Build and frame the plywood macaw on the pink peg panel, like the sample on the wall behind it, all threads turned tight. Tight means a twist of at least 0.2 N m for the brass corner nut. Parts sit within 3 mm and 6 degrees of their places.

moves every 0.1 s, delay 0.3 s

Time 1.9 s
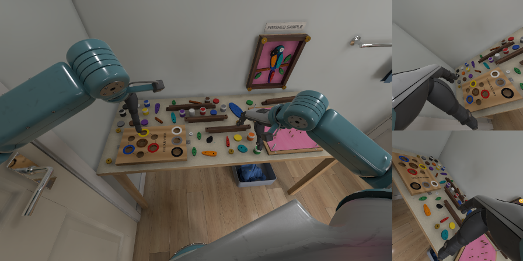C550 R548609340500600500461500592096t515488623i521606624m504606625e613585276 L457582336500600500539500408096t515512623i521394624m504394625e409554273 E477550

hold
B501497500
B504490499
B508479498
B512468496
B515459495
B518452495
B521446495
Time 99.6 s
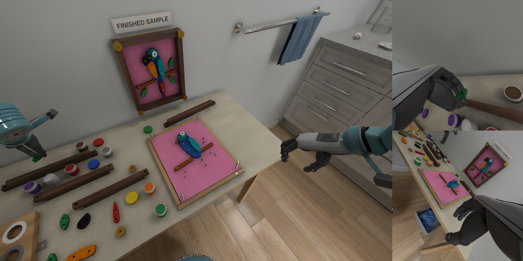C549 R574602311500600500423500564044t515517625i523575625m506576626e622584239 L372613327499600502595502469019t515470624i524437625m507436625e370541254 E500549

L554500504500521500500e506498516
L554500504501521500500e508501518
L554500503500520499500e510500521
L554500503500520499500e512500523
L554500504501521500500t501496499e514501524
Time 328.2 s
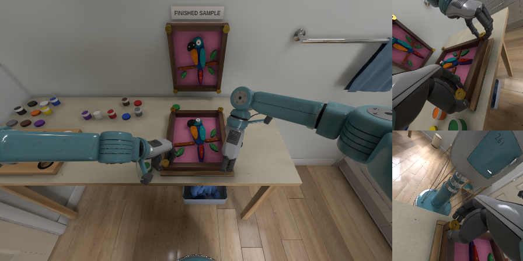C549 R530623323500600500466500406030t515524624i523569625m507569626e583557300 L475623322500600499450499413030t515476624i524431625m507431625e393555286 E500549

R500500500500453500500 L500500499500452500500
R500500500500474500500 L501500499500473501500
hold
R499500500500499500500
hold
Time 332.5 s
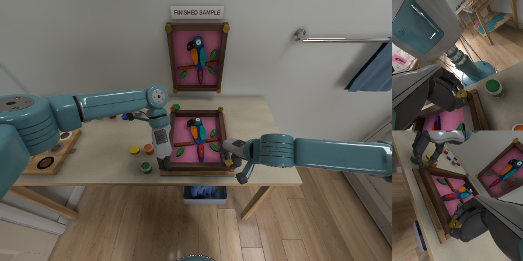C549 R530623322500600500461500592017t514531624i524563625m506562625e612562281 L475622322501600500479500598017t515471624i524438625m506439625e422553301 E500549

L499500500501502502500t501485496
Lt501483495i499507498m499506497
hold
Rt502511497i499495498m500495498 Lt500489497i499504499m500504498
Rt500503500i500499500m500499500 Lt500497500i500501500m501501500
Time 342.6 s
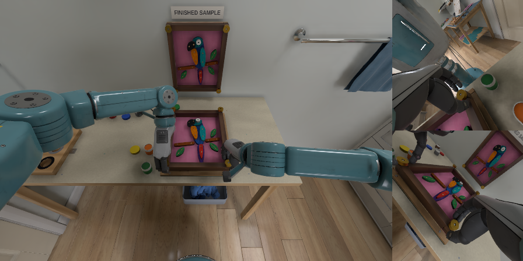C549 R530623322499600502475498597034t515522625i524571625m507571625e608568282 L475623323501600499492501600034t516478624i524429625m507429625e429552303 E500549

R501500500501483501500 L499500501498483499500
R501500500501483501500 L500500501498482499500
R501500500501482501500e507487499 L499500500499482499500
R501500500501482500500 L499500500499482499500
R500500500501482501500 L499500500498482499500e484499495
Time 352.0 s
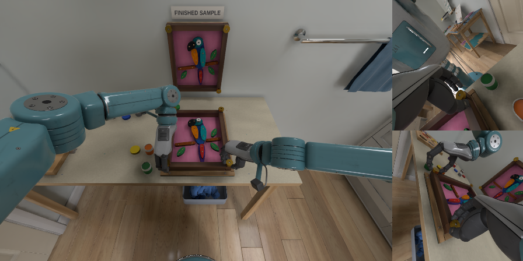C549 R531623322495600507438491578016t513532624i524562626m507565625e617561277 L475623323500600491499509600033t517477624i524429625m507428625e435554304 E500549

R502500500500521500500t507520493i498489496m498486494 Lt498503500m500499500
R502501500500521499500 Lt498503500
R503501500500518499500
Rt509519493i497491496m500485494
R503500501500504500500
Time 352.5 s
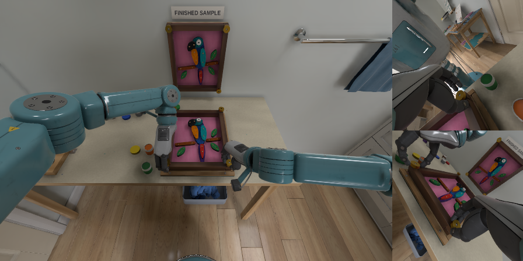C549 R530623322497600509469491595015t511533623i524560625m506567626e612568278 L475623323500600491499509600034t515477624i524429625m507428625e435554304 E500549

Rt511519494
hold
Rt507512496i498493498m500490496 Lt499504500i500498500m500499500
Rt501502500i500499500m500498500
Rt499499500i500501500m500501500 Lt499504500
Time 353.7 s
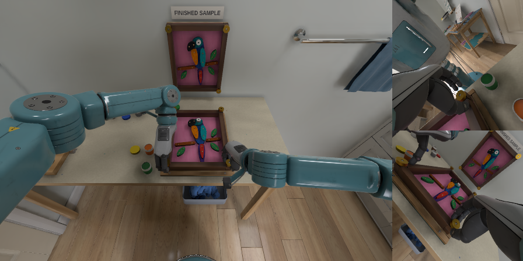C549 R530623322498600509481491598021t510531623i526564625m506569626e609571279 L475623323500600491499509600039t514481624i524427625m507427625e435554304 E500549

Rt502498500i499500500m500499499
Ri499498500 Lt501501500
R499498500 L500499500
R499492500i500499500 L500494500
R500484500 L500485500t501500500
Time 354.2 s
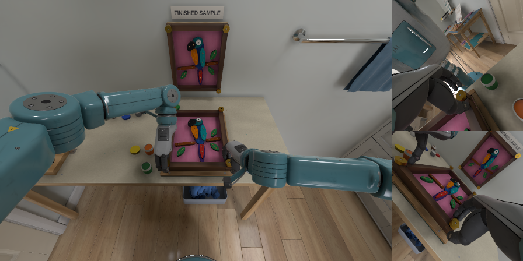C549 R531623322498600509482491598038t514521624i524575625m506574626e609571279 L475623323500600492499508600039t515480625i524427625m507427625e435554304 E500549

R500475500 L500475500t500499500
R500474499 L500474500e493484501
R500484500 L499485500t500499500e496489501
hold
L500500500
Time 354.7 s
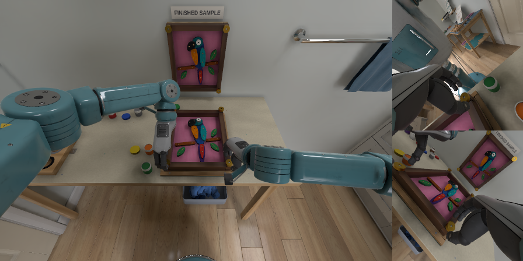C549 R531617322498600509482491598038t515521624i524573625m506574625e609569280 L475617323500600492499508600039t516481625i524427625m507427625e433551304 E500549

R500500500
B502500500
B511500500
B524500500
B538500500
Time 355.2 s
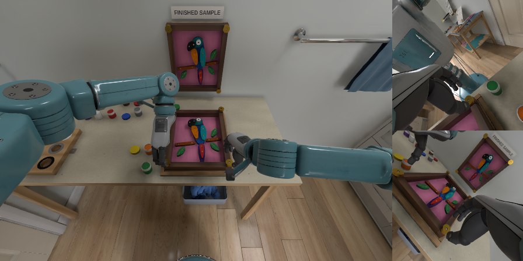C549 R531613322498600509482491598038t515521624i524573625m506574625e609567281 L475613323500600491499509600039t516480625i524427625m507427625e432548304 E500549

B549499500
B556499500
B560499500
B559499500
B554500500
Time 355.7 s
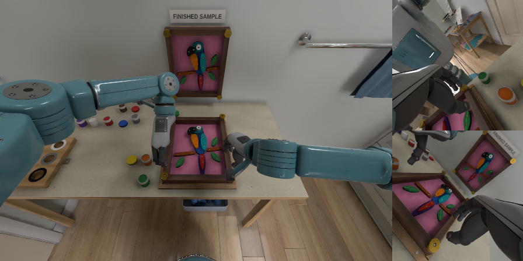C549 R531613322498600509482491598038t515521624i524573625m506574625e609567281 L475613323500600491499509600039t516480625i524427625m507427625e432548305 E500549

B546500500
B536500501
B523499501
B509500500
hold
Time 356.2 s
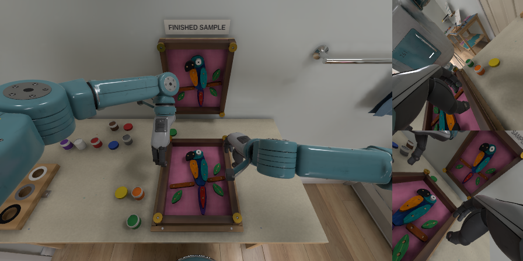C549 R531613322498600509482491598038t515521624i524573625m506574625e609567281 L475613323500600491499509600039t516480625i524427625m507427625e432548304 E500549

hold
hold
hold
hold
hold
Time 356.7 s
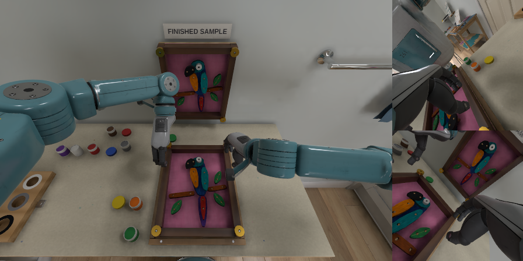C549 R531613322498600509482491598038t515521624i524573625m506574625e609567282 L475613323500600491499509600039t516480625i524427625m507427625e432548305 E500549

R500500503499492500500 L500500501500491500500t500498500m500501500
R500500506499483500500t501506500i500497500m500497500 L500500503501482500500t500493499i500503500m500503499
R500499509499475499500t500502500i500498500m500498500 L499500504501473500500t500497500i500502500m500502500
R500500509499470499500t501504500i500498500m500498500 L499500504501468500500t500495499i500502500m500502500e471500494
R499500510498467499500t501512498i499494499m500494499 L499501504500465500500t500490498i500505499m499505499e468499492
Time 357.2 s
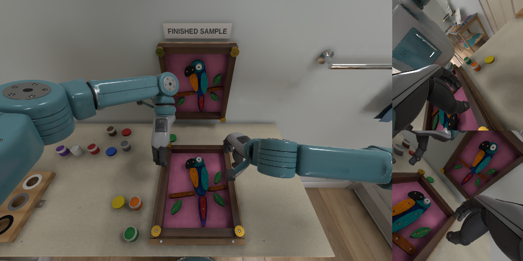C549 R531613322498600508478492597038t515521624i524573625m506574625e610566281 L475613323501600491495509599038t516480625i524427625m507427625e431548304 E500549

R499500511498467500500t500501500i500499500m500499500 L500500504500465500500t499501500i500501500m500501500e467499490
R499499512499467500500t499496500 L500500504500465500500e467499488
R500499511499467499500t499493501m500502501 L499500505501465500500m500498501e467498486
R500499511500467499500 L499500505501465500500e469496486
R499500511500466499500 L500500504500465500500
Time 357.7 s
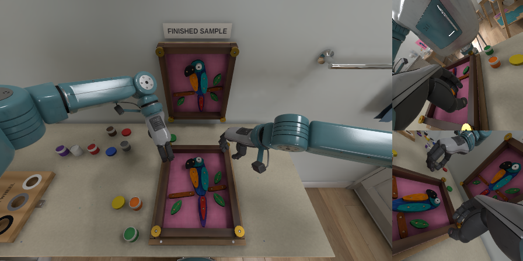C549 R530613327496600504431495572023t516530623i523568625m506568624e616557279 L475613326504600494442507581024t516471623i524431625m506432625e416548301 E500549

R499501510500466499500 L500500504500465501500
R498499510500466499500 L500499505500465501500
R498499509500466499500 L500499505500465500500e481486488
R498500509500466498500 L499500505500466500500e486480491
R498500510500469498500 L500500505500468501500e492477495
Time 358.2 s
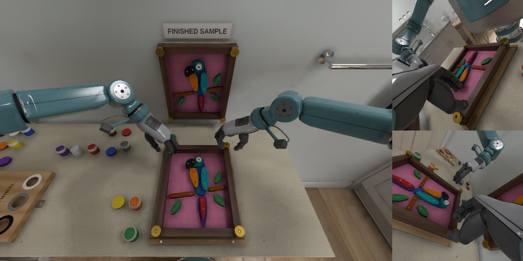C549 R530613333497600501402497521032t515524624i524570625m506570625e610553286 L475613328505600498405505530032t515477624i524430625m506430625e401546293 E500549

R499500509500471499500 L500500504500469501500e499473499
R500501508501475499500 L500500503500471500500e503475501
R500502506501479499500 L501499502500474500500e498490498
R500503506501483499500 L501500502499475500500e494512496
R499504505500486499500 L500500505499471500500
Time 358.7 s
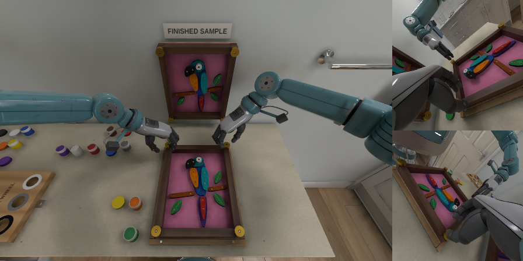C549 R530613338499600499407499463032t515524624i524570625m506570625e594555296 L474613331503600501404503471032t515477624i524430625m506430625e395536289 E500549

R499506504500489499500 L500500506500467501500
R500505502 L500499507501464501500
R501502501501498500500 L500499507501464500500
L500500506500464500500
R500500500500500500500 L501500505499465500500e519510513
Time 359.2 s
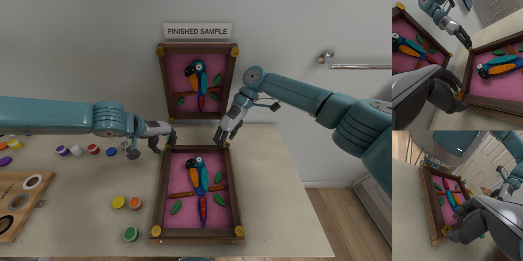C549 R529615341500600500422500437032t515524624i524570625m506570625e582555301 L475613332502600501431502428032t515477624i524430625m506430625e394540289 E500549

L501500505499465500500e524507515
L500500505500465500500e527507515
L500501504500465500500e529508515
L500500505499465500500e530508514
L500500505499465500500e531504513
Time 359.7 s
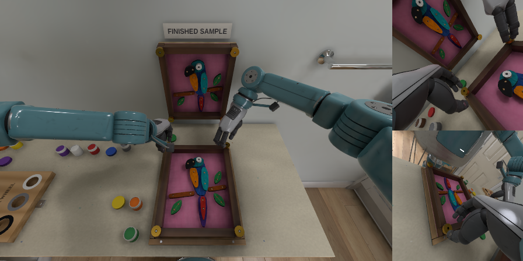C549 R529615341500600500423500436032t515524624i524570625m506570625e581556301 L475613336501600501489501401032t515477624i524430625m506430625e402547294 E500549

L500500505499465500500e531503511
L499500505499465501500e531506509
L500501505499465501500e530505508
L500501505500465500500e531496508
L500501505501466500500e531487508
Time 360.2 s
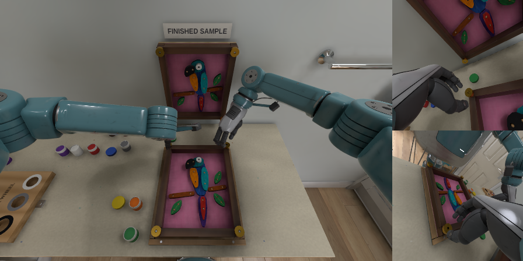C549 R529615341500600500423500436032t515524624i524570625m506570625e581556301 L475613338501600500551500414032t515477624i524430625m506430625e417550301 E500549

L500503504501469501500e527492505
L500507504500473501500e522504502
L500506503500483500500
L500503501
hold
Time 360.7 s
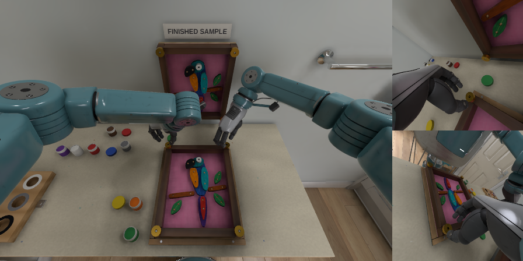C549 R529615341500600500423500436032t515524624i524570625m506570625e581556301 L474614341500600500592500460032t515477624i524430625m506430625e433548304 E500549

hold
L500500500
hold
R500504500m500499500 L500503500t501499500
R502512500 L502512501
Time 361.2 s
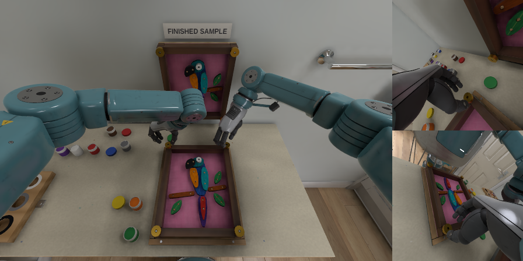C549 R529615341500600500423500436032t515524624i524570625m506570625e581556301 L474615341500600500597500474032t515477624i524430625m506430625e436550304 E500549

R503518500 L503518501
R502516500 L502515501
R500510500 L500510500
hold
hold
hold
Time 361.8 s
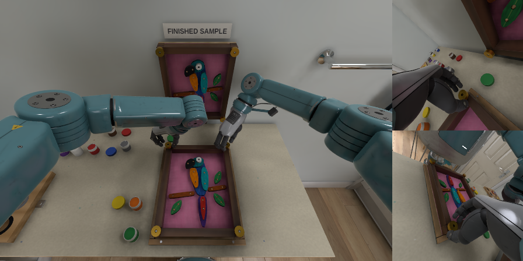C549 R530621341500600500423500436032t515523624i524570625m506570625e580559300 L475621341500600500596500474031t515476624i524430625m506430625e438553304 E500549

hold
hold
L500500499
hold
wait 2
Rt500505500i500496500m500495500 Lt500496500i500504500m500505500
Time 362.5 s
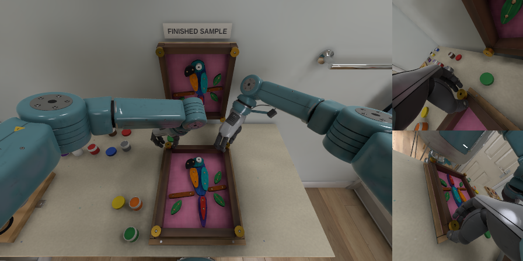C549 R530622341500600500423500436032t515523624i524570625m506570625e580559300 L475622341500600500596500474031t515476624i524430625m506430625e438554304 E500549

Lt500495500
Rt500505500i500496500m500495500 Li500505500m500505500
Rt500499500i500496500m500495500 Lt500496500i500505500m500506500
Rt500499500i500496500 Lt500501500i500505500
Ri500496500 Lt500498499i500500499m500501499
Rt501507499i500499500m500498499 Lt500491498i499503499m500502498
Rt501512497i499498499m500496498 Lt501483495i499505498m500505497
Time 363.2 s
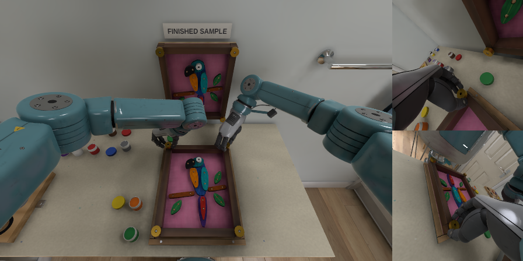C549 R530622341500600500423500436023t515527625i524565625m506564626e580559300 L475622341500600500596500474021t515472625i524435625m506436626e438554304 E500549

R500500500500508500500t501510498i499499499m500497498 L500500500500508500500t502482495i499507498m500506497
R500500500500529500500t501510498i500497499m500494498 L499500501500528500500t502484495i499508498m500506498e481489500
R500500500500547500500t501511497i500496499m499493497e550499481 L499500501500546500500t501488497i499507499m500505499
R500500500500553500500t501513497m499492497 L500500500500553500500t502486496i499507498m500505498
R500500500500551500500t501515496i499495498m499491496 L500500500500552500500t502484495i499508497m499506497
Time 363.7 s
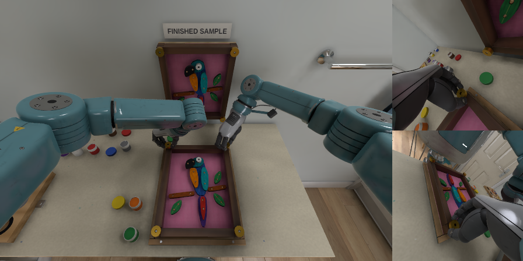C549 R530622341500600500421500439019t515528624i523562625m507562625e581559300 L475622341500600500595500470017t515469624i524436625m506439624e437554304 E500549

R500500500500546501500t502516495i499494498m500490496 L500500500500546499500t502483495i499509497e465485493
R500500500500541501500t502518495i499494498 L500500500499540499500
R500500500500538501500 L501500500499537500500t501485496i499508498m500505498
R500500499500537500500e509501492 L501500499500537500500t501489497i499506498m500503499e475489490
R500500499500537500500m499489496 L501500499500537499500
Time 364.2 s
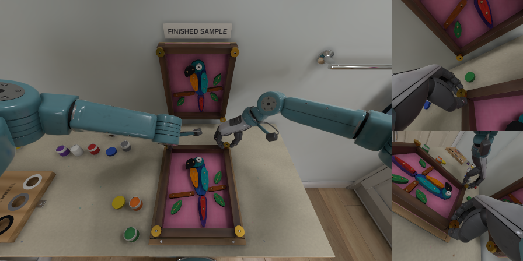C549 R530622341501600500402501521018t515529624i524561624m506562625e603557290 L475622341500600500539500408016t515469624i524436625m506440624e419546302 E500549

R500500500500538501500 L501500499500538499500i499507498m500504499
R500500500500542501500 L501500499500542500500e486484493
R500500500500546500500 L501501498499545500500t502488497i499508498m500506498
R500500500500538500500 L501500499499536499500t502486496i499509498m500507497
R500500501500523500500t502516495 L501500499500522499500t502485495i499510497m500508497
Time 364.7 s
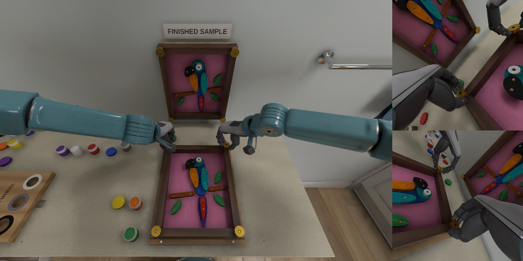C549 R530622341500600500436500577017t514530624i524561624m506563626e607558287 L475622341500600500472500404017t515469624i524435625m506439625e406541297 E500549

R500500500500514499500 L501500499500513500500e506489502
R501500500500512499500 L502500498499511500500
R500500500500511500500t502511497i499497499m500492496 L501501497499511500500t503485495e515483505
R501500500500511500500 L502501496499511500500e522478506
R501500500500512500500m500492497 L503500499500511500500e510493503
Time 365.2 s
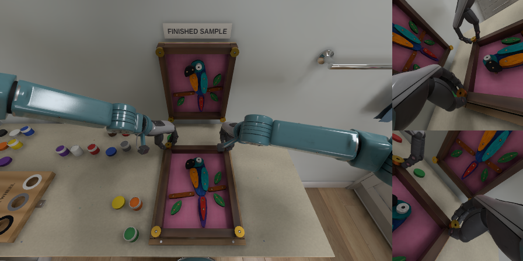C549 R530622341500600500486500599017t514530624i524561624m506562626e601565288 L475622341500600501426500432016t514469624i524436625m506439625e406531296 E500549

R500500500500513499500 L502500500500512500500
R500500500500514499500 L501500499499513500500
R500500500500514500500e489502506 L500500498499514500500e478538492
R500500500500514500500t501514496i499496499m499491496 L501500498499514500500
R500500500500515500500t501513496 L500500498499516500500e491531494
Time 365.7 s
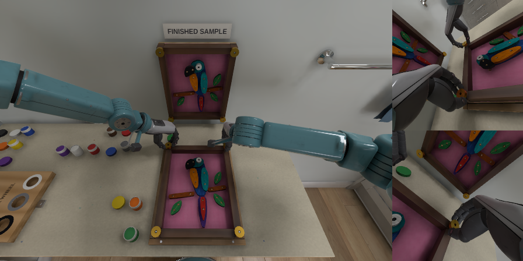C549 R530622341500600500508500600018t515529624i523562625m507562625e597568290 L475622342500600501414501449016t515470624i524437625m506440624e409528298 E500549

R500500500500525500500t501512497m499492497e478503508 L501500498499526500500e498540496
R500500500500538500500 L500500498499538500500e510542500
R500500500500547500500 L500500498499547500500
R500500500500550500500t501514496i500496499m500491496e455510508 L500500498499551500500
R500500499500537499500t501513496m500492496e468500508 L500499498499539500500
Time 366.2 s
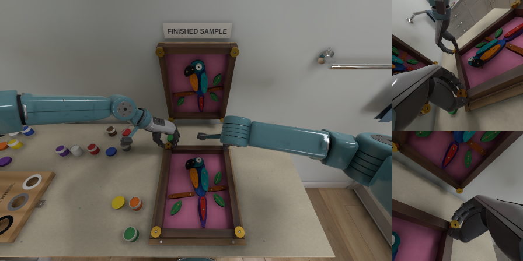C549 R530622341500600500539500592018t515529624i523562625m506562625e590569293 L475622342500600501402500478016t515470624i524437625m506440624e403547294 E500549

R500499499500517499500t501515496m500491496 L500499498500518500500
R500499499500504500500t501512497i499497499m499492497
hold
Rt501511497m499493497 L500499498499500500500t503485496i498508498m500506498
Rt500505499i500498500m500497499 Lt501493498i499504499m500503499
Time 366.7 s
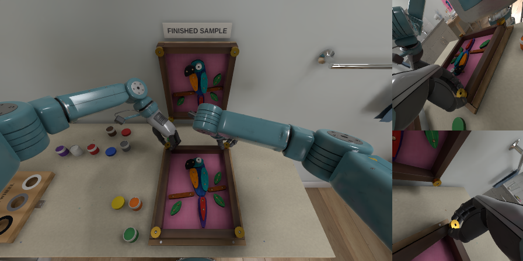C549 R530622341500600500588500548018t515529624i524561625m507562625e573572297 L475622341501600500410501544016t515469624i524436625m506440624e416555299 E500549

Rt500499500i501500500m501500500 Lt500501500i501500500m500499500
Rt500499500i500501500m501501500 Li501499500
Rt500498500i500502500m500502500 Lt500501500i500498500m500498500
Rt500498500i500502500m500502500 Lt500501500i500497500m500498500
Rt500496500i500504500m500504500 Lt501503500i500496500m500496500
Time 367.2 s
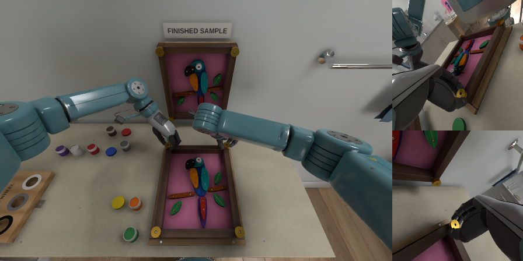C549 R530622341500600500588500548020t515528624i524562625m506563626e573572297 L475622341501600500410501544018t515471624i524436625m506439625e417555299 E500549

Rt500497500 Li500498500
Ri500503500m500504500
Ri500502500 Lt500501500m500497500
Li500499500m500497500
R500500501500484500500i500501500e514488502 L499501500500484501500m501497500
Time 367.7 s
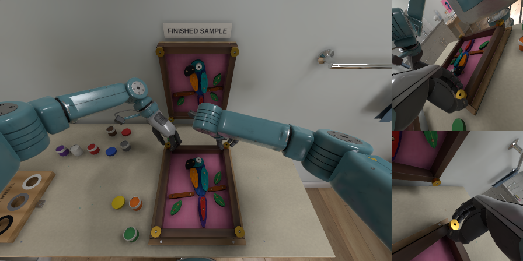C549 R530622341500600500588500548028t515524624i524567625m507567626e573572297 L475622341501600500410501544026t515474624i524432625m506435625e417555299 E500549

R500500501500463500500e533480501 L499501500500463501500
R501499499500454500500 L500500500500453500500
R500500498500456500500 L501500499500455499500e469482487
R500500500500460500500 L501500500501460500500
R500500500500466500500 L500499500500466500500e491471498
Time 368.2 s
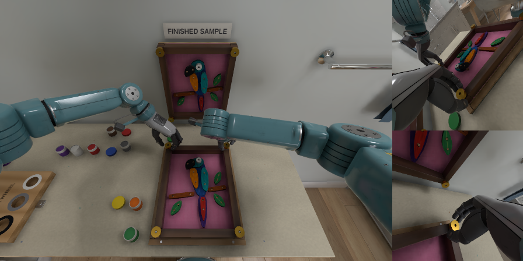C549 R530622341500600500567500574031t515524624i524569625m507570626e579568297 L475622341499600500401499512029t515475624i524431625m506431625e410554297 E500549

R500500500500471501500 L500499499500470499500e495479499
R500500500500472501500 L500500499499471499500e493496496
R501500500499470500500 L500501499499470499500e492514494
R500500500499466500500 L500500500500466500500
R500500501500460500500 L500500501501459500500e500527495
